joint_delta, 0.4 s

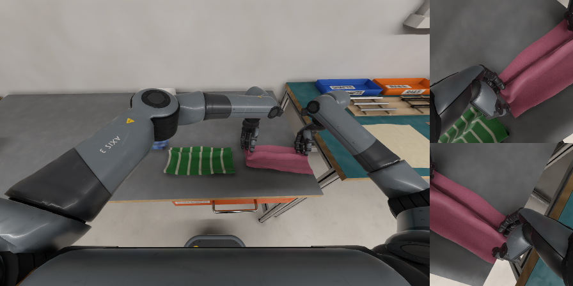R joints 23 59 -19 96 67 -105 31, 480 -384 848, -70 9 -71, 70 -9 -71, 37, tips 17 20 123, 26 73 124, 6 73 124, -15 73 121. L joints 91 4 -90 58 104 -78 62, 500 -160 844, -70 7 -71, -71 7 70, 36, tips 17 -21 123, 26 -73 125, 6 -73 125, -15 -73 121. Torso joints 614. Base. Head 0 52. Camera 125 0 1361, 62 0 -79, 0 -100 0

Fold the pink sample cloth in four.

R515541484522519542515501t500500500i500500501m500500500r500500500 L525524496537477520525500t500501501i500500500m500500500r500500500 B500500500 E500500
